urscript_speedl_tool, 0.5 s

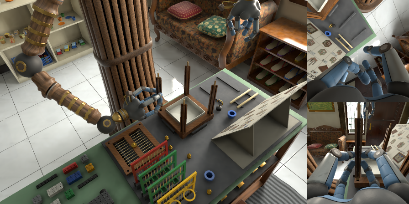R -39 804 788, 81 0 59, 42 71 -57, 26, tips 0 -23 178, 23 2 178, 2 23 177, -22 -2 177. L 378 631 1002, 0 100 0, -66 0 76, 55, tips 0 37 179, -26 0 114, 0 -37 179, -35 0 179. Base. Camera 973, -5 73 68, 100 7 0

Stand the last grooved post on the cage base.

speedl(in_tool([-0.006, 0.004, 0.004, 0.01, 0.01, -0.01]), a=5) # right
rq_move(241) # right
set_thumb([0.000, 0.000, -0.002]) # right
set_index([0.000, 0.000, 0.000]) # right
set_middle([0.000, 0.000, 0.000]) # right
set_ring([0.000, 0.000, 0.000]) # right
speedl(in_tool([0.000, 0.000, 0.000, 0.00, 0.00, 0.00]), a=5) # left
rq_move(183) # left
set_thumb([0.000, 0.000, 0.000]) # left
set_index([0.000, 0.000, 0.000]) # left
set_middle([0.000, 0.000, 0.000]) # left
set_ring([0.000, 0.000, 0.000]) # left
set_base([0.000, 0.000, 0.000])
